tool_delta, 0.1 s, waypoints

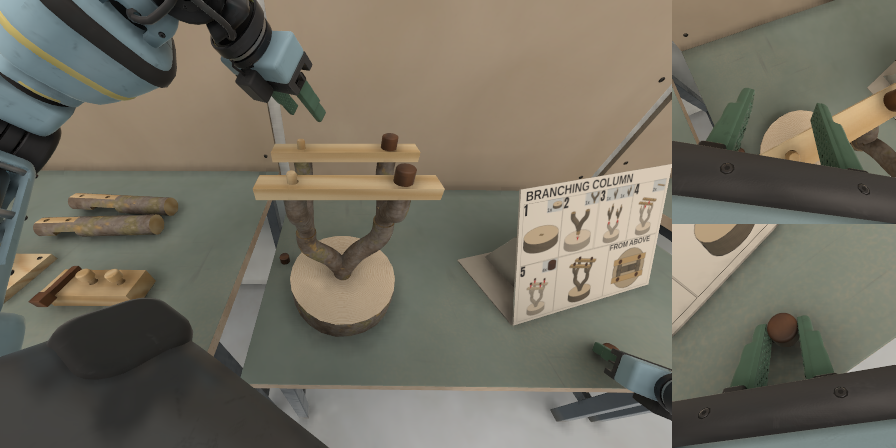R 547 487 157, 32 67 67, 90 0 -43, 26. L -55 111 418, 40 74 54, 80 0 -60, 54. Base. Head 29 42. Camera 504, 0 67 74, 100 0 0

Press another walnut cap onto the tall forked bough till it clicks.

R523482470500500500474 L500500500500500500500 B500500500 E499500
